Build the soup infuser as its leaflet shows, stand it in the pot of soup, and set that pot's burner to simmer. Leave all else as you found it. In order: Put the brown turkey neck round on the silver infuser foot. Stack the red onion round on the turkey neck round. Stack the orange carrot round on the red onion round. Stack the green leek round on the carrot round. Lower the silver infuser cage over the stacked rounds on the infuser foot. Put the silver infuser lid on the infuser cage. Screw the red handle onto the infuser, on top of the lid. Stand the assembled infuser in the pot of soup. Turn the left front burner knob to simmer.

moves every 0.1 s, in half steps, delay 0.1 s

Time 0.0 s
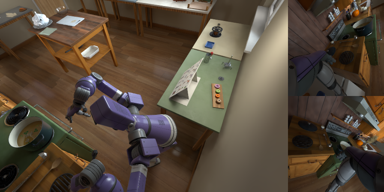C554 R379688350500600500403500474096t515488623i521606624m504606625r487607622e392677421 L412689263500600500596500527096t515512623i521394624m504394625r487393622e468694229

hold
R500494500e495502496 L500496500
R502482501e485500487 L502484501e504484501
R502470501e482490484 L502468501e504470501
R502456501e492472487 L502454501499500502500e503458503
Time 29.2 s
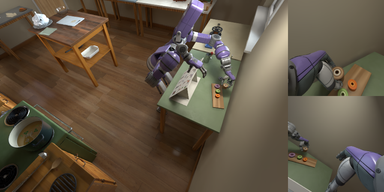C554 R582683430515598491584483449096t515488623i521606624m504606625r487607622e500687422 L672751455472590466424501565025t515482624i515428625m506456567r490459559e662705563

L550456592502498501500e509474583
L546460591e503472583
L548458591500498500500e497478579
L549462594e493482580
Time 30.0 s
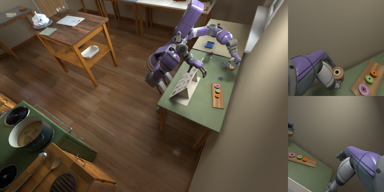C554 R582683430515598491584483449096t515488623i521606624m504606625r487607622e501687422 L694736495473590466422500562025t515482624i515428625m506456567r490459559e660697597

L554492599
L553496597500498500500e476496553
L551498596502496501500
L552498599
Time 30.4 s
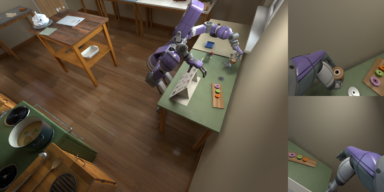C554 R582683430515598491584483449096t515488623i521606624m504606625r487607622e500687422 L705734517474590465420500560025t515482624i515428625m506456567r490459559e655697609

L552500599500498500500
L554498599500498500500
L553498597
L548500591502498501500
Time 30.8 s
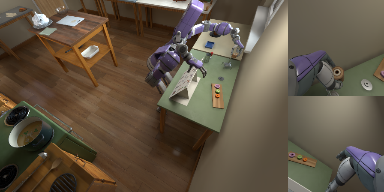C554 R582683430515598491584483449096t515488623i521606624m504606625r487607622e500687422 L717734538474590465420500559025t515482624i515428625m506456567r490459559e652698615

L543500581500496500500e492494510
L533500561
L523498545
L510500522
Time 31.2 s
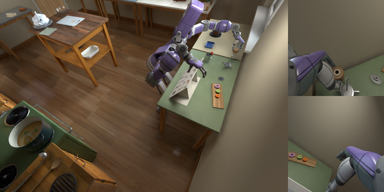C554 R582683430515598491584483449096t515488623i521606624m504606625r487607622e500687422 L724734552474590464419500558025t515482624i515428625m506456567r490459559e651697616

L503500505
hold
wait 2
L488500486
L476502471
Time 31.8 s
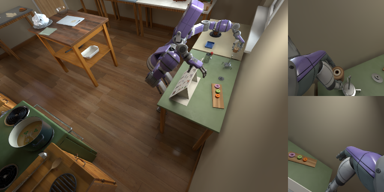C554 R582683430515598491584483449096t515488623i521606624m504606625r487607622e500687422 L725734553475590464419500558025t515482624i515428625m506456567r490459559e651697617

L467504464
L466506462
L475510473
L489514488
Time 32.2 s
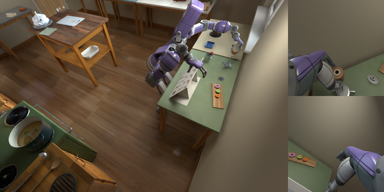C554 R582683430515598491584483449096t515488623i521606624m504606625r487607622e500687422 L718735545475590464419500558025t515482624i515428625m506456567r490459559e650698619

L497516497
L500516500
L500522500
L500528500
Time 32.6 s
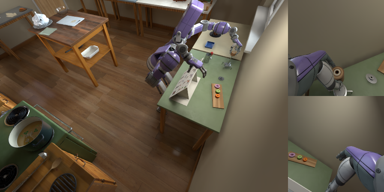C554 R582683430515598491584483449096t515488623i521606624m504606625r487607622e500687422 L717739544475590464419500558025t515482624i515428625m506456567r490459559e649699619

L500542500
L500556500
L500562500
L500562500
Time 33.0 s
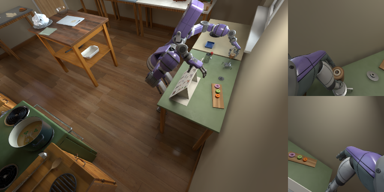C554 R582683430515598491584483449096t515488623i521606624m504606625r487607622e500687422 L717749544474590464419500558025t515482624i515428625m506456567r490459559e649702618

L500564500e502512492
L500560500
L500554500
L499546502
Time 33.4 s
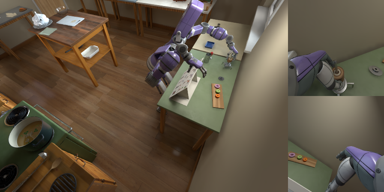C554 R582683430515598491584483449096t515488623i521606624m504606625r487607622e500687422 L717762544474590464419500558025t515482624i515428625m506456567r490459559e650706617

L500532500
L500520500
L500510500
hold
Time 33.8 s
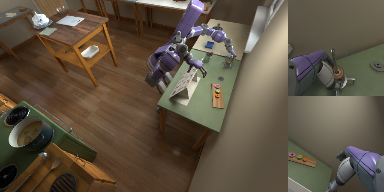C554 R582683430515598491584483449096t515488623i521606624m504606625r487607622e500687422 L717769544474590464419500558025t515482624i515428625m506456567r490459559e650708616

L500500500
hold
Lt500496500i501505499
Lt500499500i500502500
Lt500501500i500499500
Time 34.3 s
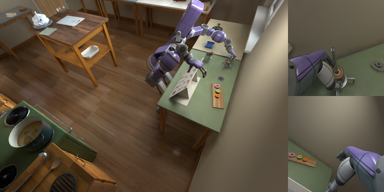C554 R582683430515598491584483449096t515488623i521606624m504606625r487607622e500687422 L717769544474590464419500558026t514483624i515428625m506456567r490459559e650708616

Lt500501500i500498500
Lt500502500i500498500
Lt500502500i500498500
Lt500504500i500494500m500500501r500500501
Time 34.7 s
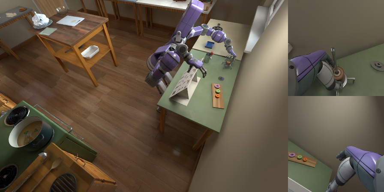C554 R582683430515598491584483449096t515488623i521606624m504606625r487607622e500687422 L717769544474590464419500558029t514485624i515425626m506456567r490459559e650708616

Lt500502500m500500504r500501504
Lm500500506r500501505
Lt501500500m500500505r500501505
Lm500500503
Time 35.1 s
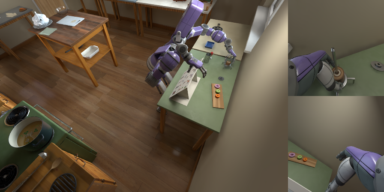C554 R582683430515598491584483449096t515488623i521606624m504606625r487607622e500687422 L717769544474590464419500558034t514487624i515420626m506456572r490460564e650708616

Lm500500502r500500502
hold
hold
L504484506t500505500i500494500
L510464514t500507500i500492500
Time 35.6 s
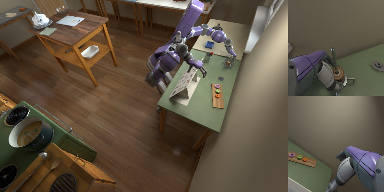C554 R582683430515598491584483449096t515488623i521606624m504606625r487607622e500687422 L717767545474590464419500558035t515488624i515419626m506456574r490460566e650708616

L516440522
L516426522
L497422495
L474428462500502500500
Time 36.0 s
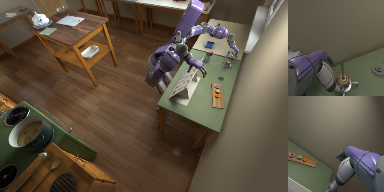C554 R582683430515598491584483449096t515488623i521606624m504606625r487607622e500687422 L719753547475590464418500558044t515494624i515412626m506456574r490460566e650703618

L456448433
L447466418500504500500e506484494
L442478412e511486487
L440482411e515490480
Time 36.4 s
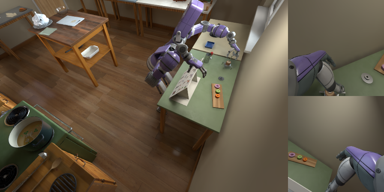C554 R582683430515598491584483449096t515488623i521606624m504606625r487607622e500687422 L708744531474590465420500560045t515494624i515412626m506456574r490460566e651699617

L440490411499502502500
L439494409499504502500
L439504409500504500500
L442512412500504500500
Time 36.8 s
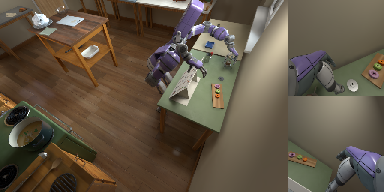C554 R582683430515598491584483449096t515488623i521606624m504606625r487607622e500687422 L695743512473590466421500561045t515494624i515412626m506456574r490460566e655699610

L444522414e522508452
L444530414500502500500e522510446
L444534414498502499500e521516442
L443540416500504500500e518522437
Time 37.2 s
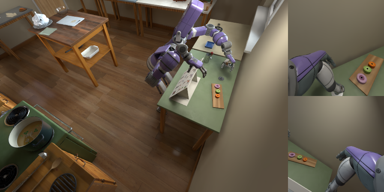C554 R582683430515598491584483449096t515488623i521606624m504606625r487607622e500687422 L682749493473590466422500563045t515494624i515412626m506456574r490460566e659702598

L446542419e515526433
L448546422500502500500e510530430
L456558435e505536441
L471562455e499538458
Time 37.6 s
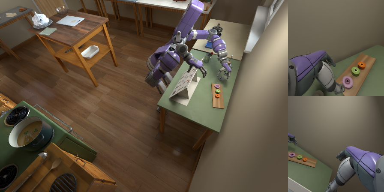C554 R582683429515598491584483449096t515488623i521606624m504606625r487607622e500687422 L671759476472590467423500564045t515494624i515412626m506456574r490460566e662708584

L484556478e495532475
L494542492498502499500
L500522500
hold
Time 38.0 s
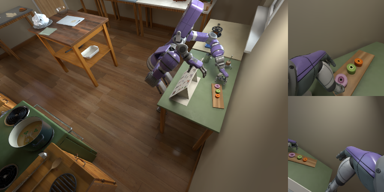C554 R582683430515598491584483449096t515488623i521606624m504606625r487607622e500687422 L669769473472590467424500565045t515494624i515412626m506456574r490460566e661714580

hold
L499512497t500496500i500502500
L497526495t500494500i500504500
L496536492t500494500
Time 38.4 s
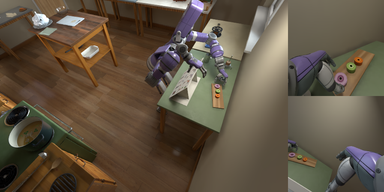C554 R582683430515598491584483449096t515488623i521606624m504606625r487607622e500687422 L669771473472590467424500565041t515491624i515414626m506456574r490460566e660715579

L494538492t500495500i500504500
L494534492i500504500
L496528494t500497500i500504500
L499516497t500497500i500505500
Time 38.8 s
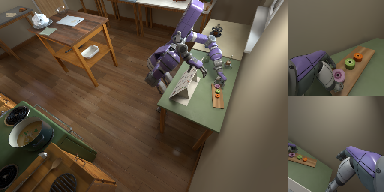C554 R582683430515598491584483449096t515488623i521606624m504606625r487607622e500687422 L668779471472590467424500565034t515486624i515419626m506456574r490460566e659720577

L500506500t500497500i500505500
Lt500496500i500505500
Lt500496500i500506500
Lt500496500i500506500
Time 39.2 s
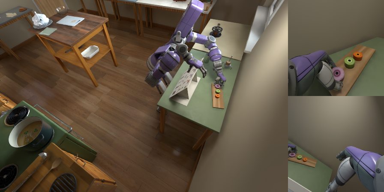C554 R582683430515598491584483449096t515488623i521606624m504606625r487607622e500687422 L668780471472590467424500565027t515483624i515425626m506456574r490460566e659720577

Lt500499500i500503500
Lt501495499i501506499m500500498r500500498
Li501505499m500500497r500500497
L500496500t501492499i501507499m500500497
L502482501m500500497r500500497
L503464503m500500497r500500497
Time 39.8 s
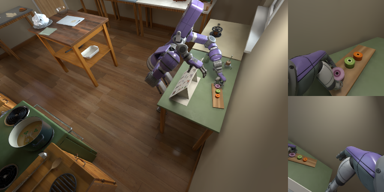C554 R582683430515598491584483449096t515488623i521606624m504606625r487607622e500687422 L668779471472590467424500565026t515482624i515426626m506456571r490460563e659720577

L507446511t500494499m500500497e511466512
L515434519e512456523
L528430538500498500500m500500498r500499499e509454539
L537434554
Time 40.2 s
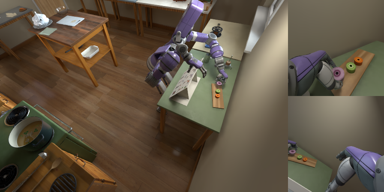C554 R582683429515598491584483449096t515488623i521606624m504606625r487607622e500687422 L670767475472590466424500565026t515482624i515426626m506456568r490460560e661711583

L544440565499498502500
L549442569
L552442574502498501500
L552444574502498501500
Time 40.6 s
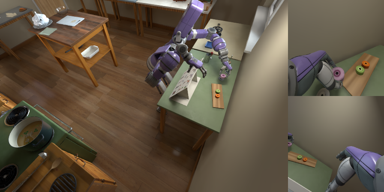C554 R582683430515598491584483449096t515488623i521606624m504606625r487607622e500687422 L680753489472590466423500563026t515482624i515426626m506456567r490459560e660704596

L554446574500498500500e485468554
L553452576500496500500
L556458579
L556464579500498500500
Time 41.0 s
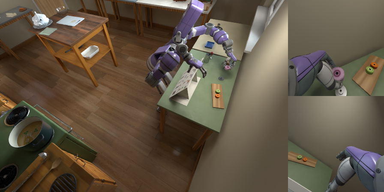C554 R582683430515598491584483449096t515488623i521606624m504606625r487607622e500687422 L692742505473590465421500561026t515482624i515426626m506456567r490459560e656698608

L558470582500498500500
L559478582502498501500
L561486585502498501500
L559492584500498500500e487492521
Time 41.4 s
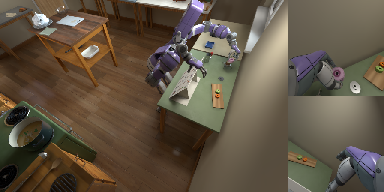C554 R582683430515598491584483449096t515488623i521606624m504606625r487607622e500687422 L705736523473590465420500560026t515482624i515426626m506456567r490459560e652698614

L560496587500496500500
L561496585
L555498577
L547500568501498498500
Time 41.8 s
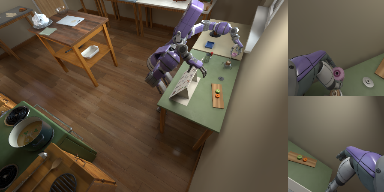C554 R582683430515598491584483449096t515488623i521606624m504606625r487607622e500687422 L718735542474590464419500559026t515482624i515426626m506456567r490459560e651697616

L538500552
L526498536
L513500517
hold
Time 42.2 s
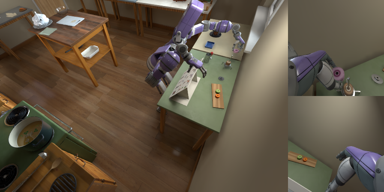C554 R582683430515598491584483449096t515488623i521606624m504606625r487607622e500687422 L726735552475590464419500558026t515482624i515426626m506456567r490459560e652698615

hold
hold
hold
L485502489
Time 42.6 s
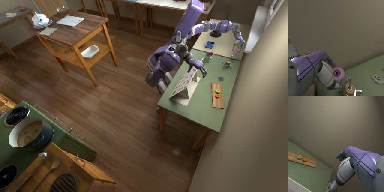C554 R582683430515598491584483449096t515488623i521606624m504606625r487607622e500687422 L726735552475590464419500558026t515482624i515426626m506456567r490459560e652698615

L470504476
L462504469
L462506467
L474510477
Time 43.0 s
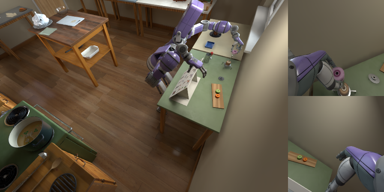C554 R582683430515598491584483449096t515488623i521606624m504606625r487607622e500687422 L718736546475590465419500558026t515482624i515426626m506456567r490459560e650698619

L487514489
L497516497
L499518497499500502500
L500522500e497498501
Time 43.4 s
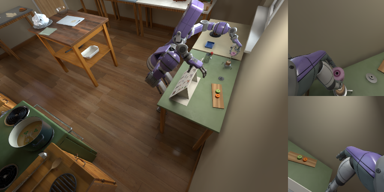C554 R582683430515598491584483449096t515488623i521606624m504606625r487607622e500687422 L717739544474590464419500558026t515482624i515426626m506456567r490459560e649699619

L500528500
L500540500
L500558500
L499562502t501494500r500499499
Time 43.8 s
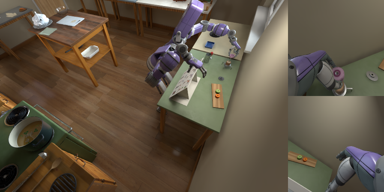C554 R582683430515598491584483449096t515488623i521606624m504606625r487607622e500687422 L717748544474590464419500558025t515482624i515426626m506456567r490459560e649700619

L499560502
L500552500
L500544500
L500530500
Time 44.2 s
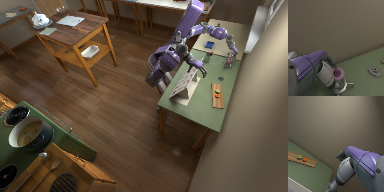C554 R582683430515598491584483449096t515488623i521606624m504606625r487607622e500687422 L717760544474590464419500558025t515482625i515426626m506456567r490458559e650704618

L500522500
L500510500
hold
hold
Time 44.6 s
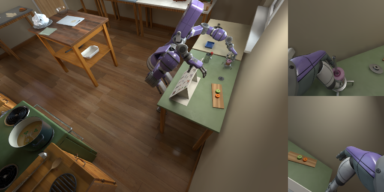C554 R582683430515598491584483449096t515488623i521606624m504606625r487607622e500687422 L717763544474590464419500558025t515482625i515426626m506456567r490458559e650706617

Lt501497500i500503500
Lt500499500i500501500
Lt500501500i500499500
Lt500502500i500498500
Lt500502500i500498500
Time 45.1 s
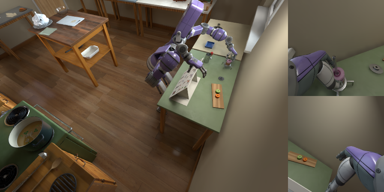C554 R582683430515598491584483449096t515488623i521606624m504606625r487607622e500687422 L717763544474590464419500558028t515483625i515424626m506456567r490458559e650705617

Lt500503500i500497500
Lt500503500i500496500m500500503r500501503
Lm500500505r500501505
Lm500500506r500501505
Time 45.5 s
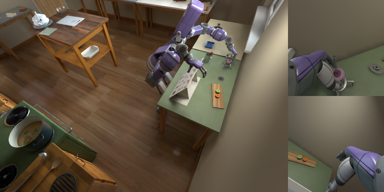C554 R582683430515598491584483449096t515488623i521606624m504606625r487607622e500687422 L717762544474590464419500558033t515486625i515420626m506457569r490459561e650705617

Lr500501504
Lm500500503
hold
Lr500500501
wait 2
L504484508t500503500i500497500
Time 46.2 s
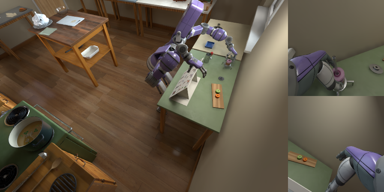C554 R582683430515598491584483449096t515488623i521606624m504606625r487607622e500687422 L717762544474590464419500558033t515487625i515420626m506457574r490460566e650705617

L510464514
L516440522
L517426520
L496436486e501474503
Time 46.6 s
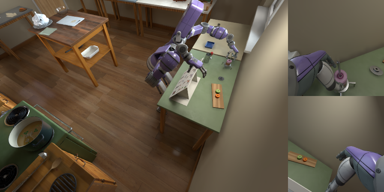C554 R582683430515598491584483449096t515488623i521606624m504606625r487607622e500687422 L719753548474590464419500558037t515489625i515417626m506457574r490460566e650702618

L472456445500502500500
L455482418500504500500
L450504408500506500500
L447514403
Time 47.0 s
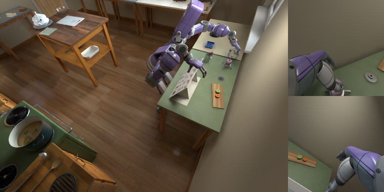C554 R582683430515598491584483449096t515488623i521606624m504606625r487607622e500687422 L713746536474590465420500560038t515489625i515417626m506457574r490460566e651700616

L447514403500504500500
L447512405500504500500e520498464
L449512406500504500500e522498459
L447512405498504499500e525502449
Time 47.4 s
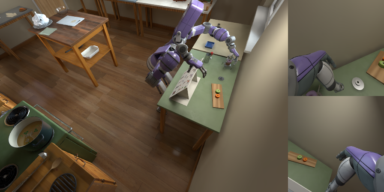C554 R582683430515598491584483449096t515488623i521606624m504606625r487607622e500687422 L701748515473590466422500562038t515489625i515417626m506457574r490460566e656700608

L447516405500504500500
L447512403500504500500
L448514407500504500500
L447514405498504499500
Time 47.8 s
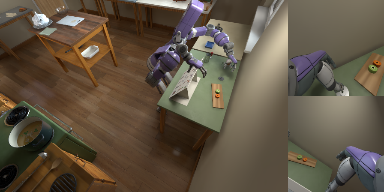C554 R582683430515598491584483449096t515488623i521606624m504606625r487607622e500687422 L689751494472590467424499564038t515489625i515417626m506457574r490460566e660703595

L447512405498504499500e516508425
L449512406500504500500e511506420
L447512405500504500500e507512414
L447514405e502514415
